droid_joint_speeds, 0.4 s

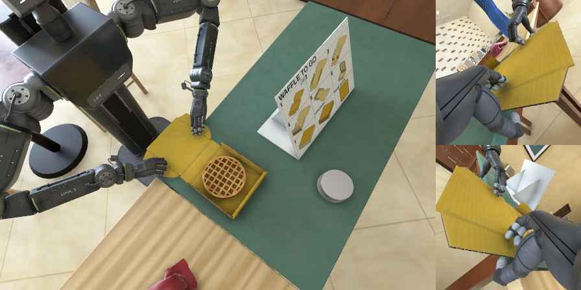R joints 70 69 -107 130 16 -14 45, 391 -112 2, 22 30 -93, 47 80 37, 30, tips 13 10 91, 17 58 98, 4 48 83, -10 42 77, -19 39 68. L joints 71 69 -108 128 32 -10 29, 391 119 -2, 20 -30 -93, -43 83 -36, 66, tips 13 -10 91, 18 -89 104, 3 -90 105, -10 -90 102, -23 -85 87. Torso joints 648. Base. Camera 796 -167 826, -31 29 -91, 80 59 -8

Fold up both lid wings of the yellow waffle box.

[-0.41, -0.16, 0.42, 0.17, -0.25, -0.74, 0.36, 0.61, 0.000, 0.000, 0.000, 0.000, -0.010, -0.003, 0.000, 0.007, 0.006, 0.000, 0.011, 0.012, -0.003, 0.006, 0.006, -0.75, -0.14, 0.80, 0.19, -0.52, -0.73, 0.55, 0.18, 0.000, 0.000, 0.000, 0.000, 0.000, 0.000, 0.000, 0.000, 0.000, 0.000, 0.000, 0.000, 0.000, 0.000, 0.000, -0.001, 0.000, 0.000, 0.000]
